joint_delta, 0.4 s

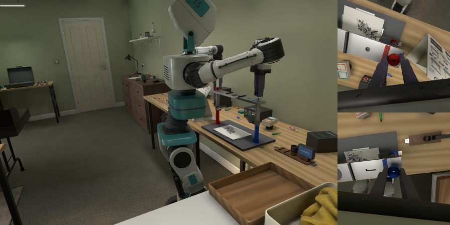R joints 112 37 -96 106 -71 93 -110, 419 -139 293, 0 0 -100, -2 -100 0, 31. L joints 119 61 -101 130 -70 92 110, 327 230 274, 0 0 -100, -66 75 0, 31. Torso joints 380. Base. Camera -240 -1207 576, 13 95 -29, 98 -16 -7

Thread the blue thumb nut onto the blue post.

R495504497510489492504490 L500501500501500499500470 B500500500
